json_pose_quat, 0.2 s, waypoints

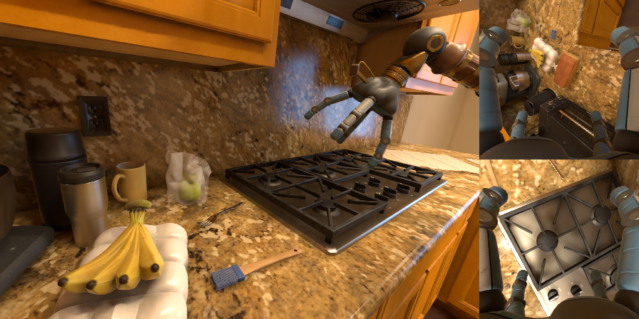R 195 -678 233, 38 -38 -85, -88 -43 -20, 195, tips 0 -110 179, 109 0 179, 0 109 179, -109 0 179. L 685 -179 405, -14 -68 -72, -79 52 -34, 195, tips 0 110 179, 110 0 179, 0 -110 179, -110 0 179. Camera 780 -347 333, -56 -78 -29, -82 57 5
{"right": {"position": [0.195, -0.678, 0.233], "rotation": [0.054, 0.800, -0.532, 0.273], "gripper": 0.195, "thumb": [0.000, -0.110, 0.179], "index": [0.109, 0.000, 0.179], "middle": [0.000, 0.109, 0.179], "ring": [-0.109, 0.000, 0.179]}, "left": {"position": [0.685, -0.179, 0.405], "rotation": [0.223, 0.386, -0.843, 0.301], "gripper": 0.195, "thumb": [0.000, 0.110, 0.179], "index": [0.110, 0.000, 0.179], "middle": [0.000, -0.110, 0.179], "ring": [-0.110, 0.000, 0.179]}}

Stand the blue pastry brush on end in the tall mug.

{}
